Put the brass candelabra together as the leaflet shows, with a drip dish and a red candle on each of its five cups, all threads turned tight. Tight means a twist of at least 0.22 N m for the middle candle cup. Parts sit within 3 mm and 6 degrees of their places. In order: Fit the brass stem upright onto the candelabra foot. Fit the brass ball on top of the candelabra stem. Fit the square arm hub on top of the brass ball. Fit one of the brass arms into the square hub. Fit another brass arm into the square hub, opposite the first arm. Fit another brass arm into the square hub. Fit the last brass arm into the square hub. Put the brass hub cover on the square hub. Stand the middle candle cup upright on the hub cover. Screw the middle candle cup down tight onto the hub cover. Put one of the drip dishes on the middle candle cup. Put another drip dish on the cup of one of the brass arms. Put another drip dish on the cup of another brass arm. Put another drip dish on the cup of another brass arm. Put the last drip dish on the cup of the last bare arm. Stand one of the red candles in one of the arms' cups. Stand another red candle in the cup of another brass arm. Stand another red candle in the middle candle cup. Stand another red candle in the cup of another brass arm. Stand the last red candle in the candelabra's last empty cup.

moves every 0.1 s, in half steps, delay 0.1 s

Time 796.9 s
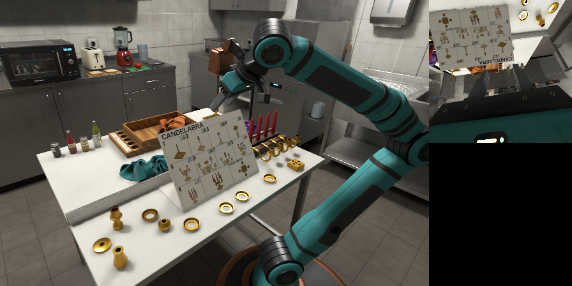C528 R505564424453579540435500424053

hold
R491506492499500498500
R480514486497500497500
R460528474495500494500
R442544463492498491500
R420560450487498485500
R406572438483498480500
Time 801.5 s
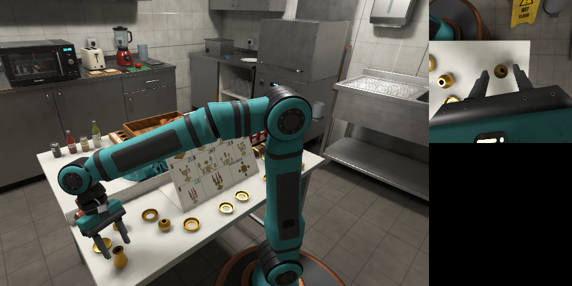C528 R437653369536590475442500418053

hold
hold
hold
R503498500500500500460
R503498500500500500460
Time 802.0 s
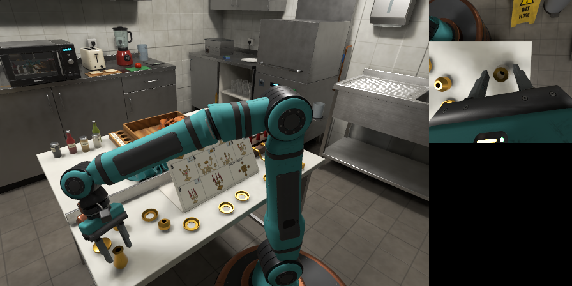C528 R438655369536590475442500418053

R503498500500500500460
hold
R503492500
R503480500
R502464499
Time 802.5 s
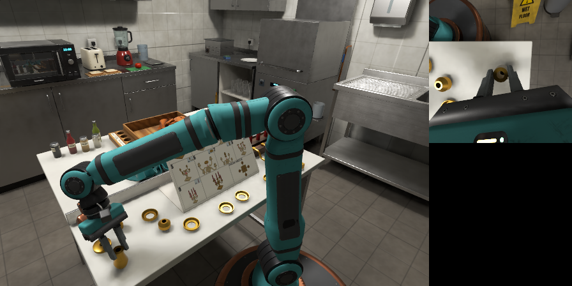C528 R438655369536590475442500418029

R500448500
R501442502
R503448500
R503462500
R503476500
